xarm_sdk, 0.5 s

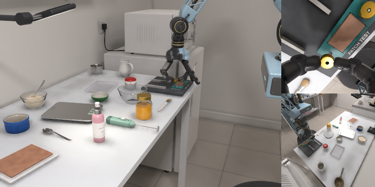R 557 -216 60, 0 0 -100, -88 -47 0, 21, tips 0 -25 157, 30 99 175, 0 19 160, -30 105 172. Camera 264 1147 492, 32 -89 -34, -94 -34 0
arm.set_servo_cartesian([556.7, -215.7, 59.6, -179.8, -0.1, -61.7])
arm.set_gripper_position(115)
arm.move_thumb(0.0, -24.7, 157.4)
arm.move_index(30.3, 99.0, 174.8)
arm.move_middle(0.0, 19.3, 159.5)
arm.move_ring(-30.3, 105.5, 171.9)

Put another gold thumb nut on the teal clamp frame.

arm.set_servo_cartesian([549.5, -215.7, 54.6, -180.1, 0.3, -59.9])
arm.set_gripper_position(32)
arm.move_thumb(0.0, -20.5, 155.4)
arm.move_index(30.3, 98.1, 175.3)
arm.move_middle(0.0, 14.1, 157.0)
arm.move_ring(-30.3, 108.7, 169.6)
